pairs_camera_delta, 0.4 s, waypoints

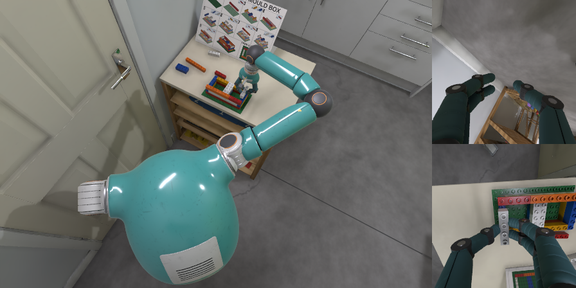R 134 -248 1169, -7 38 92, -86 -48 14, 9, tips 0 -13 144, 12 13 146, -12 13 146. L -452 575 1480, -9 95 30, 84 -9 53, 30, tips 0 24 146, 12 -23 147, -12 -23 147. Base. Camera 1828, 2 -40 -91

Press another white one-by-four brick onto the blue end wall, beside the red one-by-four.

R: position x=+0 y=+1 z=+3 rotation rx=+0.0 ry=-0.1 rz=+0.1 grip=-9 thumb thumb_x=+0 thumb_y=+24 thumb_z=-13 index index_x=+0 index_y=-21 index_z=-10 middle middle_x=+0 middle_y=-21 middle_z=-10 | L: grip=-1 thumb thumb_x=+0 thumb_y=+0 thumb_z=-1 index index_x=+0 index_y=+0 index_z=+0 middle middle_x=+0 middle_y=+0 middle_z=+0 | base forward=+0 left=+0 turn_left=+0.0
